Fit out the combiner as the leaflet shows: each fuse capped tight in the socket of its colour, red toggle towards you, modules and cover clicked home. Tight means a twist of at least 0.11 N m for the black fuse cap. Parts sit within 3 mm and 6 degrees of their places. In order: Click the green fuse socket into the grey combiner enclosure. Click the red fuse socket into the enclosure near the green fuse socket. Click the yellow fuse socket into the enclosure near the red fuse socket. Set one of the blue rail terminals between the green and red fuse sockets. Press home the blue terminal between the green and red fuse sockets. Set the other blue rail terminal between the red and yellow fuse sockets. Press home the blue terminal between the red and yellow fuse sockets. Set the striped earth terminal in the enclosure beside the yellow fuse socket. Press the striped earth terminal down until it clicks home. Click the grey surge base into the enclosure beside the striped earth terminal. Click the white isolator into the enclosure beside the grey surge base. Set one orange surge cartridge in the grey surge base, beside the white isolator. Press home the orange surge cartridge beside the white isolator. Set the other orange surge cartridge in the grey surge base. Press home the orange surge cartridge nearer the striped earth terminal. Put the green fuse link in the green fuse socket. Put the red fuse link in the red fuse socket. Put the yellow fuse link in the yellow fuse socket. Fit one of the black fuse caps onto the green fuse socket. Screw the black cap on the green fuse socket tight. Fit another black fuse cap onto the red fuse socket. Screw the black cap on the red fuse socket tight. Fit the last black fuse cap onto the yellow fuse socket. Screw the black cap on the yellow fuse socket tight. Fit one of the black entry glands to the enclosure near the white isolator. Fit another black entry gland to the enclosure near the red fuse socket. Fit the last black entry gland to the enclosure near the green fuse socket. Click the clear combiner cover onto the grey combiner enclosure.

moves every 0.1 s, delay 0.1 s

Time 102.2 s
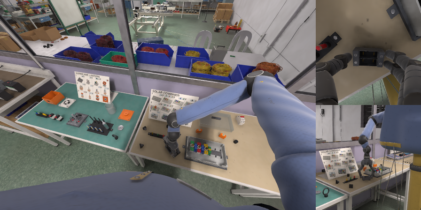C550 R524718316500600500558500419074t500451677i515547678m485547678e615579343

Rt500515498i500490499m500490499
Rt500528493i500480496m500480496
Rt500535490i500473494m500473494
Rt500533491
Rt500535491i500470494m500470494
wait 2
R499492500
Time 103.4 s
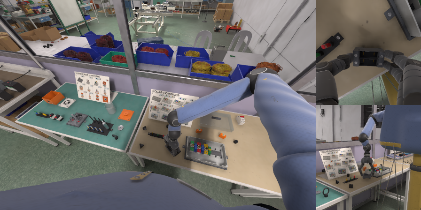C550 R525709316500600500558500419069t500454676i515546678m485546678e618571343

R536463497500507500500
R548477496499512500500
R555491495499516499500
R557497495500519499500e562492455
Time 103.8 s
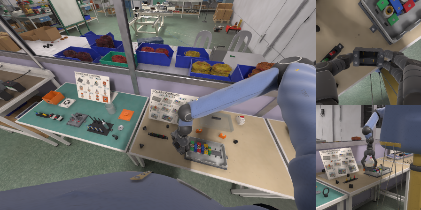C550 R543697315500600500547500412069t500454676i515546678m485546678e641560331

R557498496500521499500e559490451
R557499495499522499500e558491446
R556499495500523500500e557492439
R557498496500523499500e553492438
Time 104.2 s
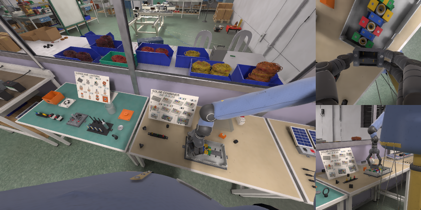C550 R569696313500600499516499401069t500454676i515546678m485546678e666555307

R558499495500521499500e547493436
R557500496500519499500e541495435
R555501496500516499500
R548506497500511499500
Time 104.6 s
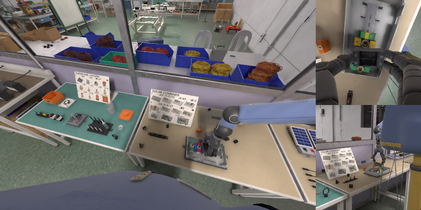C550 R595696312500600499484499401069t500454676i515546678m485546678e683553280

R538513497500506499500e525529442
R523514498e515533458
R511513498500501499500e506517482
R501507500e502505496
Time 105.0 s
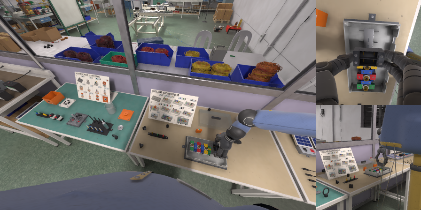C550 R609702311500600498476499403069t500454676i515546678m485546678e689563265

Re502502497
hold
hold
R498504499
